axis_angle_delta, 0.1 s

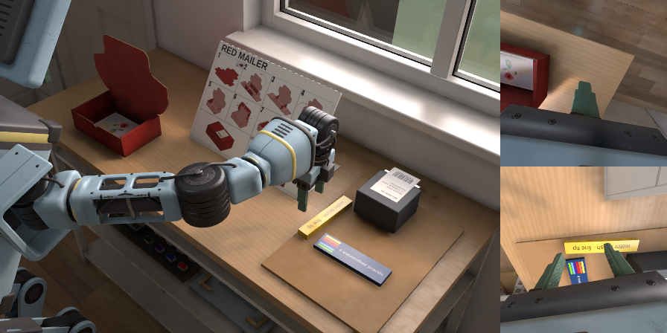R 559 -598 101, 1 0 -100, 100 3 1, 68. L 492 309 136, 0 -8 -100, 3 100 -8, 0. Base. Camera -307 -1073 1009, 61 46 -64, 60 -80 0

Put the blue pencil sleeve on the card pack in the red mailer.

right position: 0.0 0.0 0.0
left position: 0.0 0.0 0.0
base: 0.1 -0.5 -0.3
